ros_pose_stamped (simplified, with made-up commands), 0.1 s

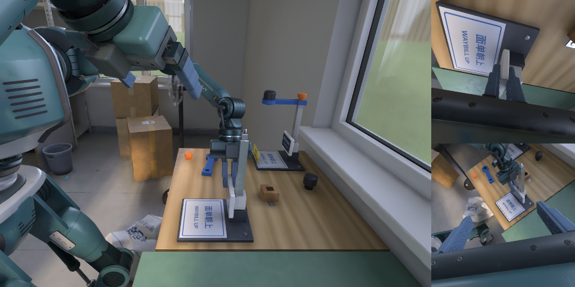R 379 -132 409, 30 68 -67, 90 -43 -3, 110. L 523 79 101, 0 -31 -95, 100 0 0, 11. Base. Camera 446 -510 478, 5 92 -40, 100 -4 4
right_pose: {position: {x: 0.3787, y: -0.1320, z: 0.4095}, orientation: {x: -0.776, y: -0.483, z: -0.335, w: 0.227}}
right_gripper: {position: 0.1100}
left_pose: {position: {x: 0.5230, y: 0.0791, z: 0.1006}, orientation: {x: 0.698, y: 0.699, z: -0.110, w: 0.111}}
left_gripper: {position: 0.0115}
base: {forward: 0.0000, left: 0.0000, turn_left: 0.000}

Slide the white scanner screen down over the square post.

left_pose: {position: {x: 0.5230, y: 0.0792, z: 0.1006}, orientation: {x: 0.697, y: 0.699, z: -0.110, w: 0.112}}
left_gripper: {position: 0.0355}
base: {forward: -0.0002, left: -0.0001, turn_left: 0.000}
